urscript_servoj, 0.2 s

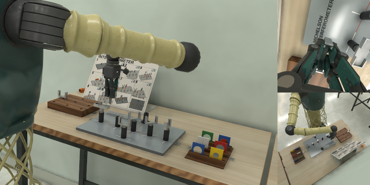R joints 78 34 89 105 78 85 -22, 693 -34 126, 0 0 -100, -100 -8 0, 14. Torso joints 822. Base. Camera -590 -910 590, 84 47 -28, 51 -86 9
servoj([1.3649, 0.5856, 1.5474, 1.8385, 1.3667, 1.4818, -0.3823])
rq_move(224)
set_torso([0.822])
set_base([0.000, 0.000, 0.0000])

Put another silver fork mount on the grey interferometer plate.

servoj([1.3681, 0.6730, 1.5540, 1.8333, 1.3773, 1.4744, -0.4742])
rq_move(255)
set_base([0.000, 0.000, 0.0002])
